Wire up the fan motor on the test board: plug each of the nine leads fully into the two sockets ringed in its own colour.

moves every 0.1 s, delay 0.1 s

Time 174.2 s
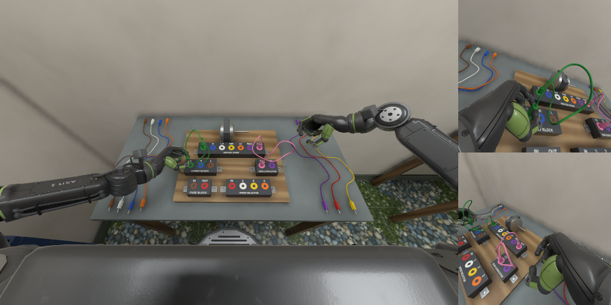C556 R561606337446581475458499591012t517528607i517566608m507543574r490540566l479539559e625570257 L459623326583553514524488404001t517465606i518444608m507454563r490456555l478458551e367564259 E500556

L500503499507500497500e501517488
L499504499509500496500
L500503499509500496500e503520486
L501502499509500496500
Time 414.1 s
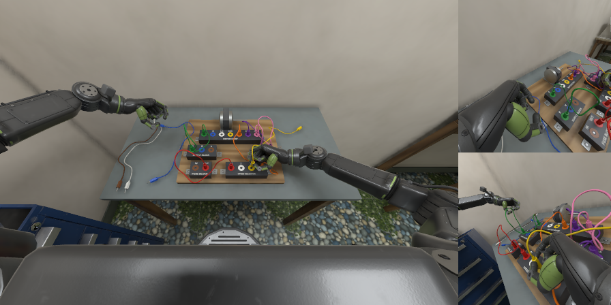C556 R516626323420542458450491586000t518536606i518557608m507546562r490544556l478542551e614585269 L432607356553581476458500409012t517472607i517434608m506456574r490460566l478461560e373550277 E500556

R500498500e500498502
hold
hold
hold
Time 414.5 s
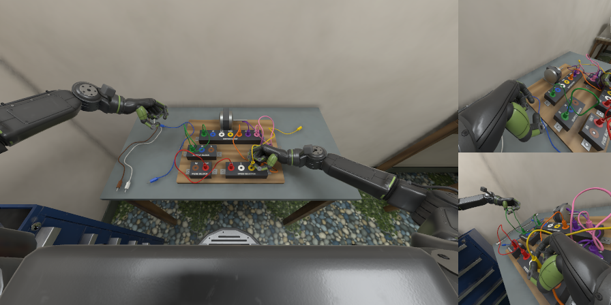C556 R516626323420542457449491586000t519537606i518557608m507546562r490544556l478542551e614585269 L432607356553581476458500409012t517472607i517434608m506456574r490460566l478461560e373550277 E500556

hold
hold
R498492499499500500500e501500499
R498486498e502499498
R499489499e501499499
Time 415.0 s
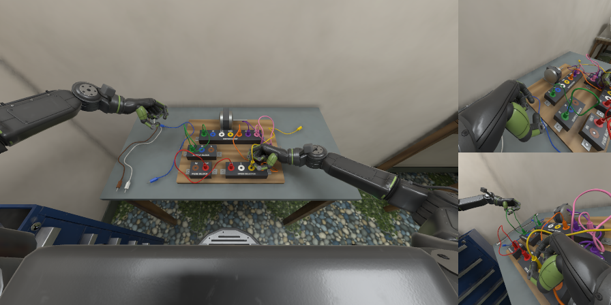C556 R515623322420542457450491586000t519537606i518557608m507546562r490544556l478542551e614585268 L432607356553581476458500409012t517472607i517434608m506456574r490460566l478461560e373550277 E500556

R500495499t502522485i505478483
Rt501518489i504481487m500500499r499501499l500501499
Rt501514492i503485491m500500498r499501498
Rt501512493i503486492m500500499r500500499
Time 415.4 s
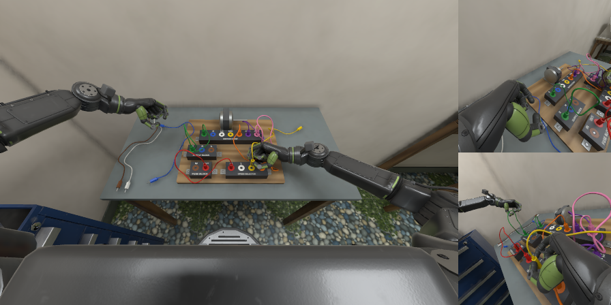C556 R515622322420541457449491586000t519536606i519557609m507546562r490544555l478542550e615585268 L432607356553581476458500409012t517472607i517434608m506456574r490460566l478461560e373550277 E500556

hold
hold
R500500499
R500503499502500500500m500500501r500500501l501499501
R499504499503500500500
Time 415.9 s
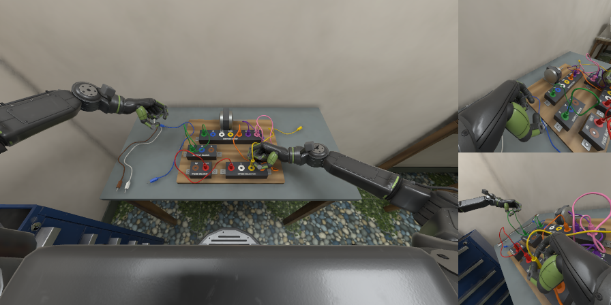C556 R515622322420541457449491586001t519536606i518557609m507546561r490544554l478543550e614585268 L432607356553581476458500409012t517472607i517434608m506456574r490460566l478461560e373550277 E500556

R499504498504500500500
R500504498504499500500
R500505498
R500504499501500500500
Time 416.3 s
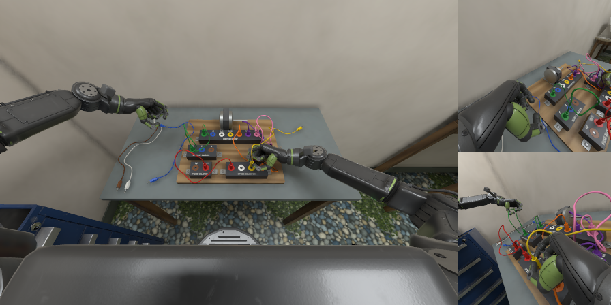C556 R515625322420544459449487585001t519536606i518557609m507546562r490544556l478542551e614587267 L432607356553581476458500409012t517472607i517434608m506456574r490460566l478461560e373550277 E500556

R500503500
R500503499t501516492i504484490
R500503499t501518490i504482488m500499501
R500502499t502521487i505480485
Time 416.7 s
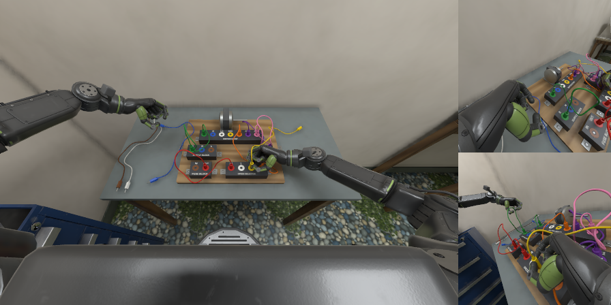C556 R515626322420544459449486585000t519536606i518557609m507546562r490544556l478542551e613588267 L432607356553581476458500409012t517472607i517434608m506456574r490460566l478461560e373550277 E500556

R500499499t502524485i505477483
Rt502524484
hold
Ri505477482
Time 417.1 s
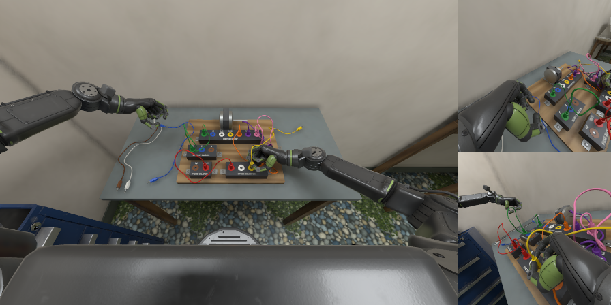C556 R515626322420544459449486585000t519536606i519557609m507545563r490544556l478542551e613588267 L432607356553581476458500409012t517472607i517434608m506456574r490460566l478461560e373550277 E500556

hold
hold
R499500499t503526482i506475480
R499501499
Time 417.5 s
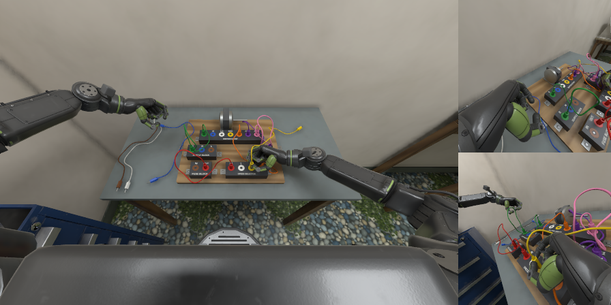C556 R515626322420544459449486585000t519536606i519557609m507545563r490544556l478542551e613588267 L432607356553581476458500409012t517472607i517434608m506456574r490460566l478461560e373550277 E500556

R500502499501499500500
R500503499501499499500
R500503499501500498500
R500503499502500496500
